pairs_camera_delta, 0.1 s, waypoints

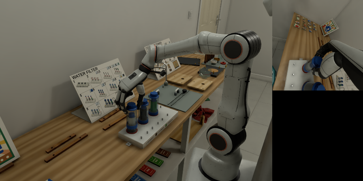R -23 87 1094, 1 90 44, -92 18 -34, 48, tips 20 32 176, 34 102 178, 8 101 177, -14 61 79, -31 59 72. Base. Camera 1517, 0 -90 -44

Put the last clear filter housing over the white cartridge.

position x=+0 y=+5 z=+3 rotation rx=+0.1 ry=-0.1 rz=+0.2 grip=-14 thumb thumb_x=+2 thumb_y=+27 thumb_z=-7 index index_x=-1 index_y=-14 index_z=-3 middle middle_x=+0 middle_y=-12 middle_z=-4 ring ring_x=+0 ring_y=+0 ring_z=+0 little little_x=+1 little_y=+0 little_z=+0 | base forward=+0 left=+1 turn_left=+0.0
